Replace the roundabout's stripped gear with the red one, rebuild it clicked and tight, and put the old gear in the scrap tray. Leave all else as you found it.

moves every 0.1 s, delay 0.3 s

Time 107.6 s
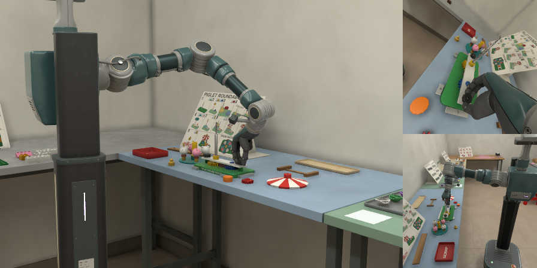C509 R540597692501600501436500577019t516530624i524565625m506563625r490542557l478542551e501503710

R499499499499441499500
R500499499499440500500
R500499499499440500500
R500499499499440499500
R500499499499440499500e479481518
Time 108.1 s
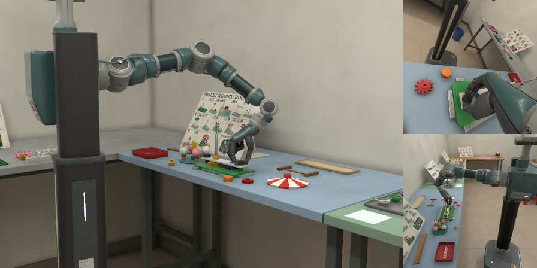C509 R539597692500600501402500478019t515530624i524565625m506563625r490543556l478542551e498501713

R500499499499440499500
R500499499500440499500t503516495i499492497
R500499499500440499500
R501499499499441498500
R501499499499441498500
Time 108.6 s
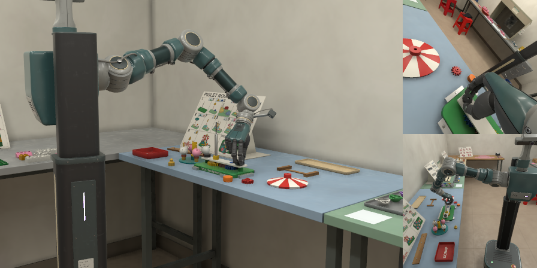C509 R539597692499600501486501401018t514530624i524564625m506564625r490543556l478542551e486490723

R501499499500440499500
R501499499500440499500t505517495i499493498
R501499499501440498500
R500499499501440499500
R500499500501440499500
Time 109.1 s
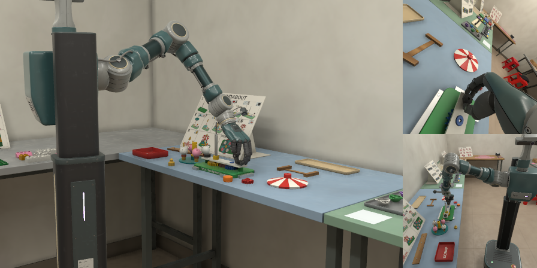C509 R539597692499600499575500433019t514529624i524563625m506563625r490543556l478542551e474484729

R500499500501441499500e521531497
R500499500501441499500
R500499500501440499500
R499499499501453499500
R499499499502477500500
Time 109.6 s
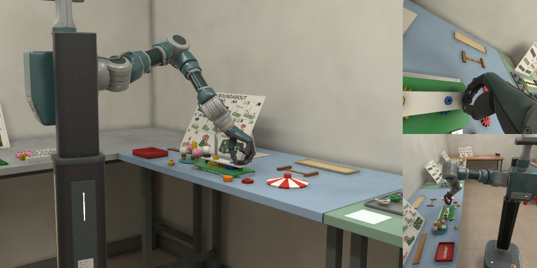C509 R539597691500600499593501536019t515529624i524563625m506562625r490543556l478542551e480498731

hold
hold
Rt501513496i499495499m500495498
R499500501500503500500t500504499i500498499m500498499
R499500501500507500500t500499500i500501500m500501500
